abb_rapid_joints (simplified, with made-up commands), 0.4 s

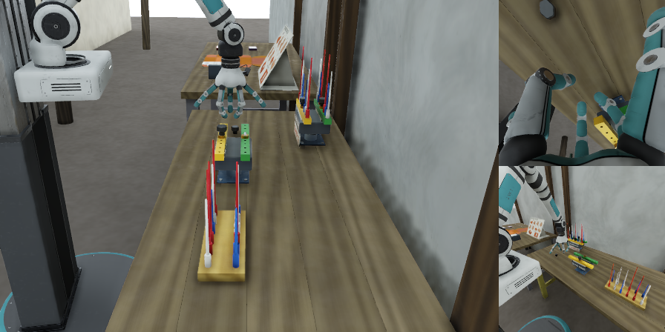R joints -11 34 111 -1 35 108, 542 93 129, -1 -1 -100, -12 -99 1, 44, tips 0 -30 146, 112 -36 129, 18 24 147, -18 24 147, -113 -37 129. Torso joints 714. Base. Camera 361 -1269 561, 16 89 -42, 98 -17 2
MoveAbsJ [-10.9,34.0,111.5,-0.5,34.8,108.0], v10, fine, tool0;
g_MoveTo 44.0;
Set_thumb [0.0,-29.8,146.0];
Set_index [112.4,-36.3,129.2];
Set_middle [18.0,24.3,147.1];
Set_ring [-17.7,24.2,146.6];
Set_little [-112.7,-36.5,129.0];
Set_torso [714.3];
Set_base [0.0,0.0,0.0];

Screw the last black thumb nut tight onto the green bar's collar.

MoveAbsJ [-15.3,38.3,107.4,-0.5,34.3,94.8], v150, fine, tool0;
g_MoveTo 43.6;
Set_thumb [0.0,-29.7,146.0];
Set_index [111.8,-36.8,129.7];
Set_middle [17.9,24.3,147.1];
Set_ring [-17.7,24.0,146.7];
Set_little [-112.1,-36.6,129.6];
